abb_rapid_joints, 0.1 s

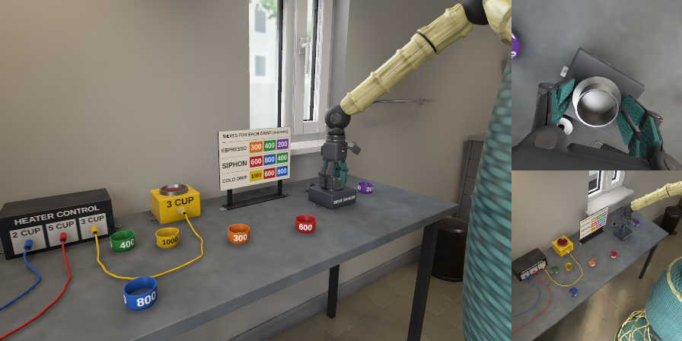R joints 137 44 12 104 -60 -47 21, 702 -451 77, 0 0 -100, -8 100 0, 82. Torso joints 640. Base. Camera 125 423 376, 73 -64 -24, -66 -75 0
MoveAbsJ [136.7,44.0,12.1,104.0,-60.0,-47.3,20.7], vmax, fine, tool0;
g_MoveTo 81.8;
Set_torso [640.1];
Set_base [0.0,0.0,0.0];

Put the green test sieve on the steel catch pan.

MoveAbsJ [137.4,43.9,12.0,104.3,-59.8,-47.7,20.7], vmax, fine, tool0;
